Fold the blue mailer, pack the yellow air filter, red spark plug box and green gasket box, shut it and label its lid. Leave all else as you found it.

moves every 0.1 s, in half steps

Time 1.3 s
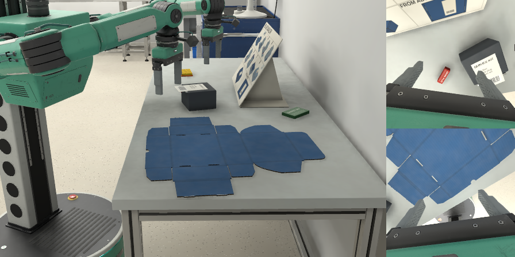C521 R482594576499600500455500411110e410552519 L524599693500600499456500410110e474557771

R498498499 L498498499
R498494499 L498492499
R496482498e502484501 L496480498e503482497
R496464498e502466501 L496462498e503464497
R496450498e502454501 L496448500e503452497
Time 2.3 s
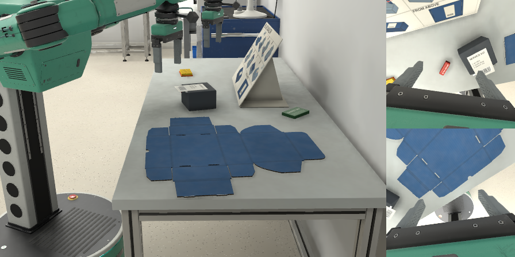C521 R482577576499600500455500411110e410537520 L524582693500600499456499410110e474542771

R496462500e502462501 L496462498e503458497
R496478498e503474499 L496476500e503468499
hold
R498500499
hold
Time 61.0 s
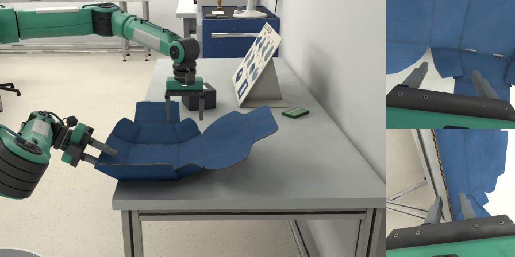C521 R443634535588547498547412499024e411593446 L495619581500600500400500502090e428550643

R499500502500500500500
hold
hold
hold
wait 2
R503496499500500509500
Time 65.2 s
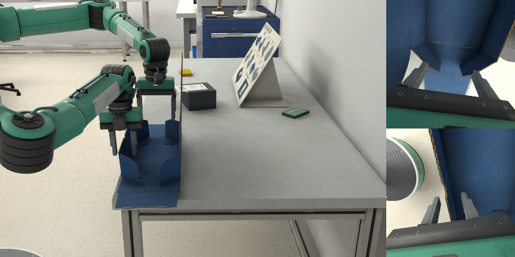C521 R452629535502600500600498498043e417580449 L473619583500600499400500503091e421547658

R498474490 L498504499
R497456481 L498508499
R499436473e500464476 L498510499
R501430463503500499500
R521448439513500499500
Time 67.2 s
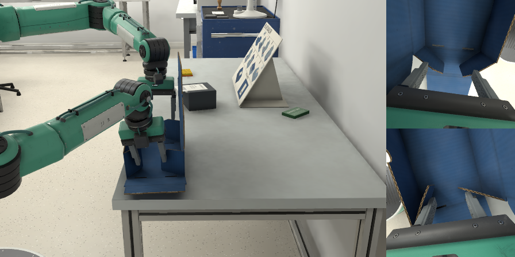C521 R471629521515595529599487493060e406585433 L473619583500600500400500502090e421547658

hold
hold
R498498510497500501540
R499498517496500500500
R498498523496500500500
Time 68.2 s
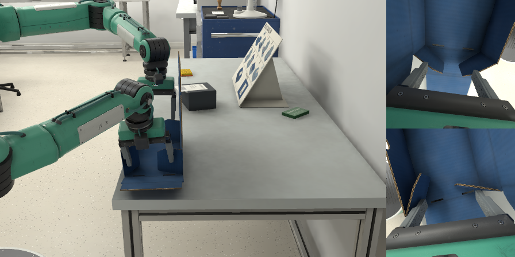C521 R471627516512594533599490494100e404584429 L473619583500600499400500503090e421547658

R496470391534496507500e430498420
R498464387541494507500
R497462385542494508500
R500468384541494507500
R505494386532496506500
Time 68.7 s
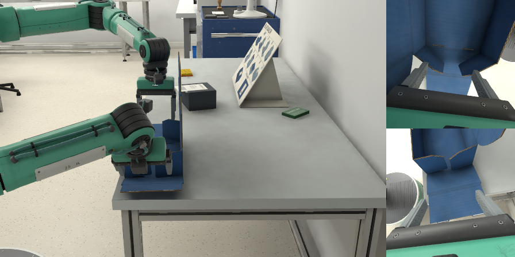C521 R470618484504575566600498497100e385584411 L473619582500600500400500503091e421548658

R510520395522498505500
R510534419512498503500
R508534449e499504502
R504540477
R502542495
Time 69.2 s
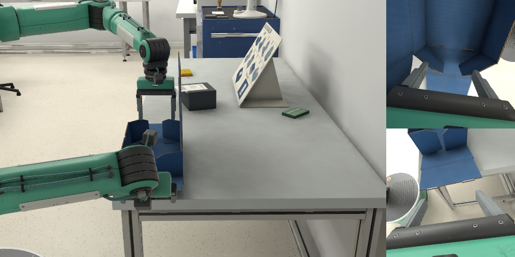C521 R472627468501570571600500498100e381586409 L473619582500600500400500503090e421547658

R499542502
R499532502
R499518502
hold
hold
R499498502
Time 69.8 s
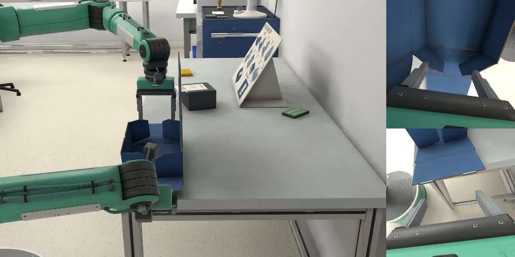C521 R473633468501570571600500498100e381589410 L473619582500600500400500503090e421547658

R500500504498500499460
R511506518500496500460
R521512536500494500460
R518506552498494499460
R509488559492500499460
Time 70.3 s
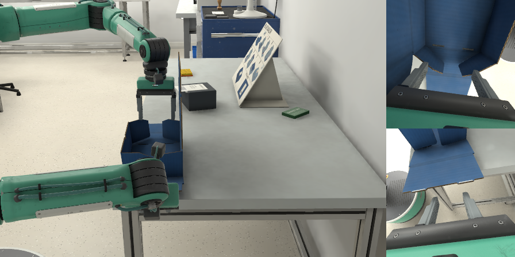C521 R476635474499571571600500501039e386591415 L473619582500600500400500503090e421547658

R505458553485512500461
R506436540478526501500e512458488
R505436533477536507500e512456488
R503446532481544513500
R503456532486548518500
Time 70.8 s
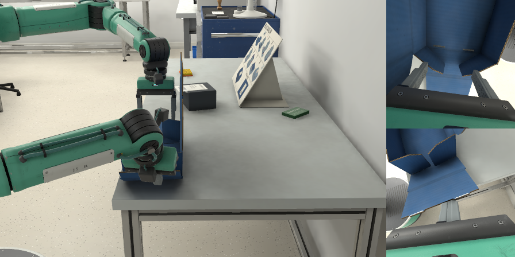C521 R478622484511582556597503477000e389583413 L473619582500600499400500503090e421547658

R504462535488548517500
R504466539491550516500
R505468542489550515500
R504472544490552513500
R505476546491552509500
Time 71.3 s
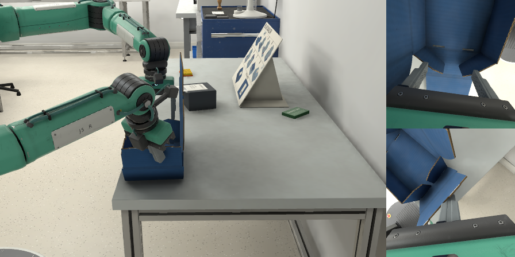C521 R479614493520588542579511440000e395577416 L473619582500600500400500502090e421547658

R505480548494552508500
R505484548495552506500e537488534
R504488550496554505500e538490537
R501490551495554502500
R499494552497554501500
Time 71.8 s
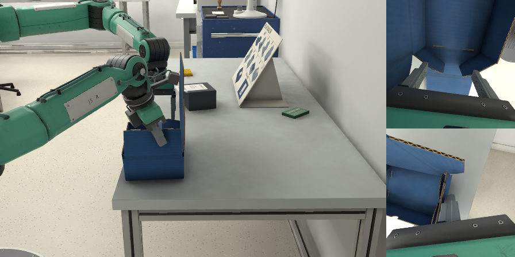C521 R480609505532592525541510410000e403575424 L473619582500600499400500502090e421548658

R497494551499552497500
R498498543500546496500
R498500534500536496500
R498500519501520498500
R499500508
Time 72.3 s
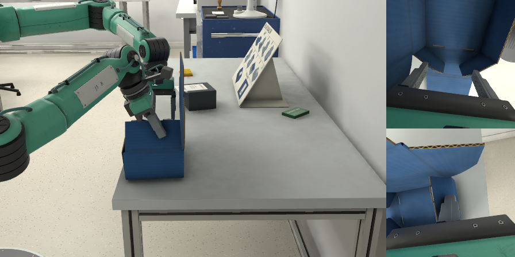C521 R480608516541591509502509400000e410576433 L473619583500600499400500502090e421547658

hold
hold
R501510498500500500540
R502522496500500500540
R502532496500498500540
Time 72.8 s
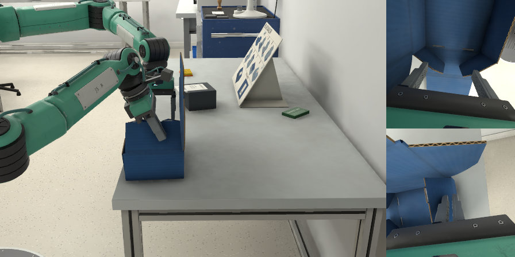C521 R480610515541591509502509400019e410577433 L473619582500600499400500502090e421547658

R502536501500498500540
R500542509496500500540
R501544513491500500522e509510519
R500540511489500500500
R500530504487500499500
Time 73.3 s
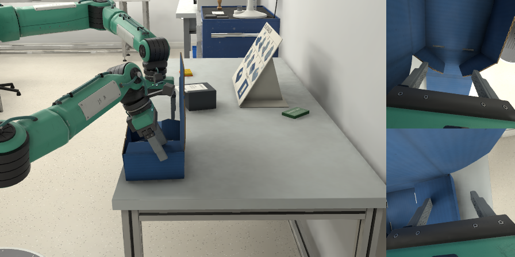C521 R480619516541591506503505400080e410580436 L473619582500600499400500502090e421547658

R499518502
hold
R498502499
hold
hold
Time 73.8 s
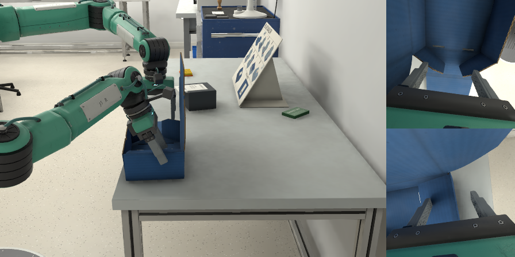C521 R480622517541591502503501400080e411581437 L473619582500600499400500502090e421547658

R499518502497500501460
R499534502496500500460
R499544502494500499460
R499542497494500499471
R499540497493500501500
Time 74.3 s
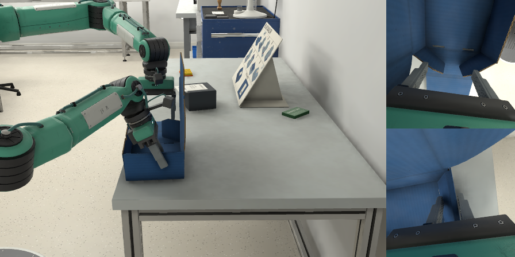C521 R480630517541591499503497400028e410584438 L473619582500600499400500502090e421547658

R501536498
R501524498496500500500
hold
hold
R500512496497500501497
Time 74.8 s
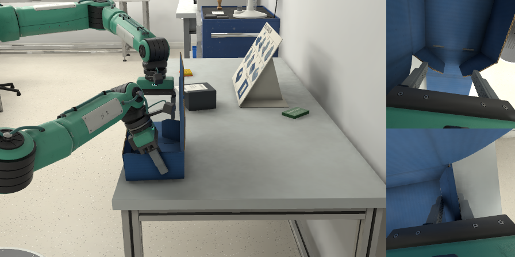C521 R480633518541591498503496400030e410586439 L473619582500600499400500503090e421547658

hold
hold
R501510494497502501490
R500508491497502501490
R500508491493502501490
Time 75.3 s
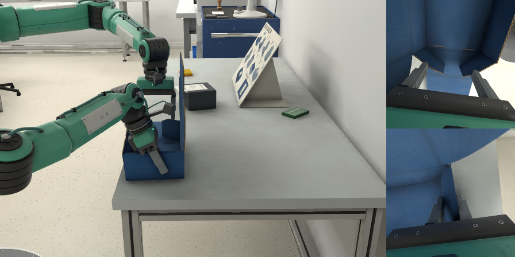C521 R480633517541591500504498400025e410586439 L473619582500600499400500503090e421547658

R500506489493502501490
R500506489493502501490
R501504487491502500490
R500504489491502500490
R500504489491502500491
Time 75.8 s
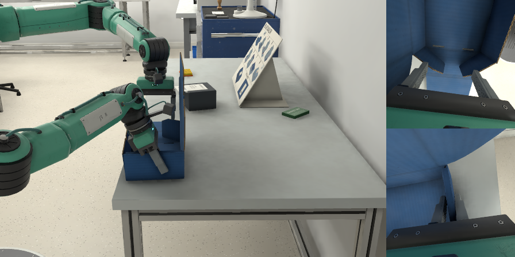C521 R480633517541591500504499400017e409586437 L473619582500600499400500503090e421547658

R500504491491502500492
R500504491491502500492
R500504496491502500495
R499504497493502501495
R499504497493502501497
R499502497
R499500497
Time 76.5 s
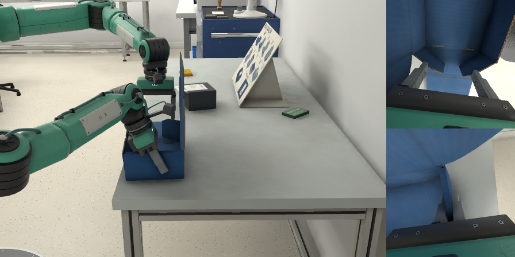C521 R480633516541591499504498400009e409586437 L473619582500600500400500503090e421547658

R499498497
R500498496
R499506497496502498500
R499514497498502495500e500500500
R501518498499502493500
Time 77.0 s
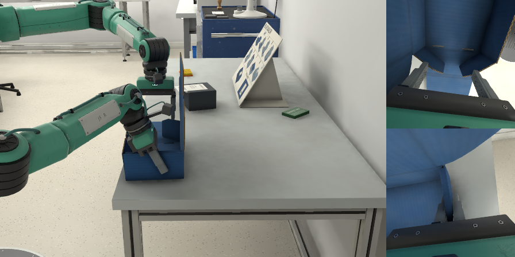C521 R480633516543590500503499400009e409585437 L473619582500600500400500503090e421547658

R499522497497502492508
R499526497499502493500
R499520497501500494508
R499514497500500496500
hold
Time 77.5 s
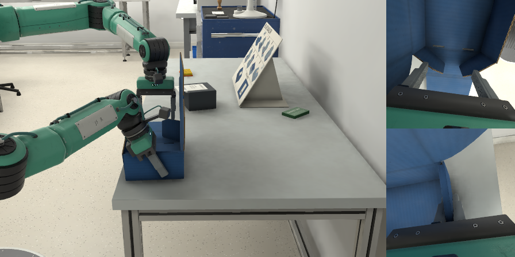C521 R480635516547588501504499400010e407587435 L473619582500600499400500503090e421547658

hold
R499512497499502497505 L497492507493498501495
R499510497 L495476515482496501500
L492478527463492499495
L489498534450490495500
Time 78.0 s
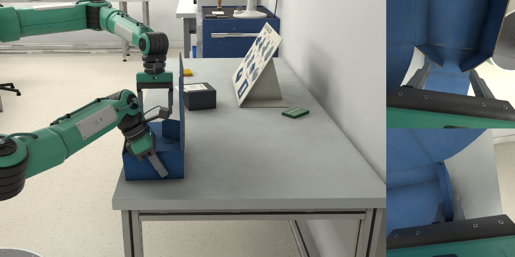C521 R480636516547588501503499400010e407587435 L472616586501598481400501499080e416549667

L492536533456488485495e435546585
R499508497 L497560521475490478500
L499550478492494483495
L499528438502498490500
R499508497499500497500 L501508415506498496495
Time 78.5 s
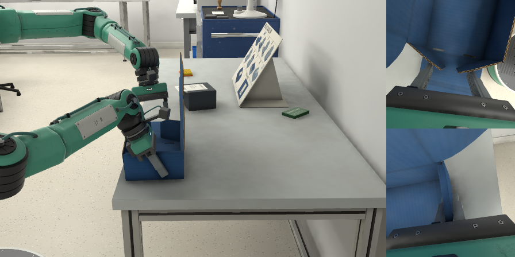C521 R480636515547588501503499400009e407587435 L472627582515593468401513493065e409558676

R499506497 L499502414507500499500
L501498426506500501495e542494440
L501498444e535492448
L500498467e517500472
Le508502488
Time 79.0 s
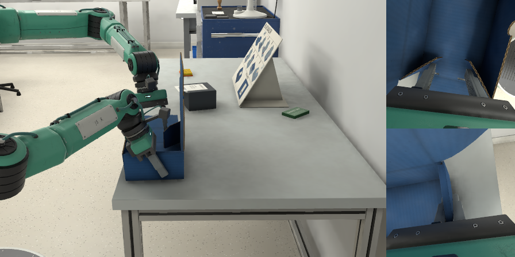C521 R480636515547588500503499400009e407586436 L472627568515595471401513493060e418557663

hold
hold
hold
hold
L500498491503500499540
L499498482504500500500
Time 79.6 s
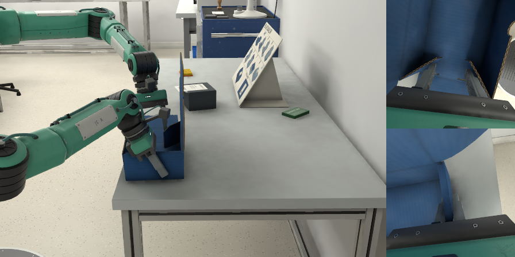C521 R480636515547588500503499400009e407587435 L472627568515595472401513493063e419557662

L500498476504500500500
L501498483504500500500
L499494513497500501500
L496490549490502502500
L496484582480502504500
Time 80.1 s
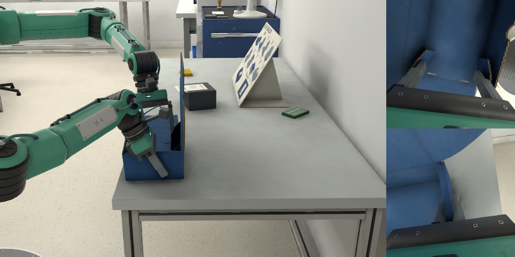C521 R480636515547588501503499400009e408587435 L472626569514595471401512493100e418557664

L495478599473504507500
L495470608465504509500e419518597
L496462612459506508500e413520590
L497462615457506507500e415524578
L498470616459506508500e425528560
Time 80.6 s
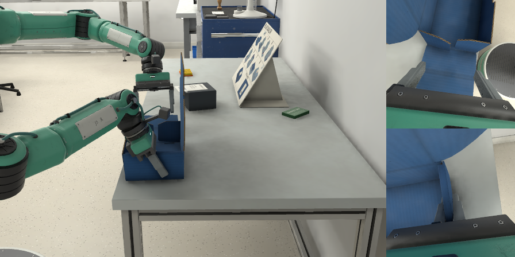C521 R480636515547588500503499400009e407587435 L471618597506582443400504495100e397562688

L504494614467504505500e439526543
L510520605479502504500
L510534581490502502500
L507534552
L504538521500500500500
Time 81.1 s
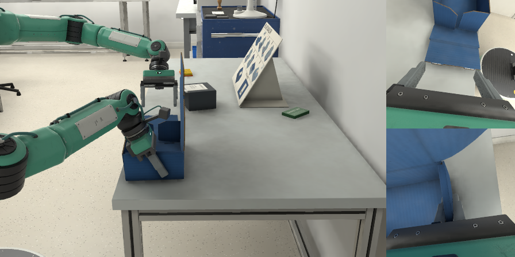C521 R480636515547588500503499400009e407587435 L473622621502571429400500497100e387567695

L500542504
L499540497
L499532497
L498518499
L498506499
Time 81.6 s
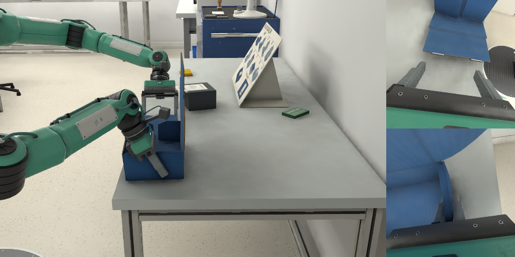C521 R480636515547588500503499400009e407587435 L473631622502571429400500497100e387571693

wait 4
L499496497
hold
hold
L499498497
hold
L498500495500500500460
